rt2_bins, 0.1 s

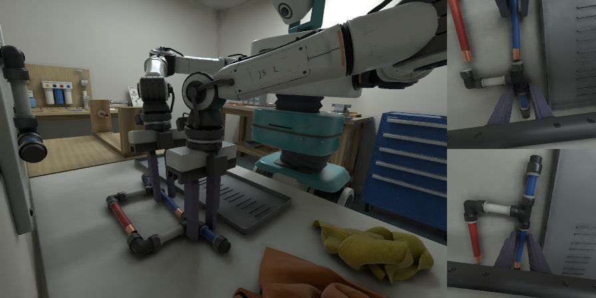R 483 -99 20, 1 17 -98, -100 8 0, 26. L 489 62 18, 0 0 -100, -100 -2 0, 35. Base. Camera 715 339 282, -68 -68 -27, -72 69 5

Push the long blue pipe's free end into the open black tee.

0 128 128 128 128 128 128 203 128 128 128 128 128 128 185 128 128 128
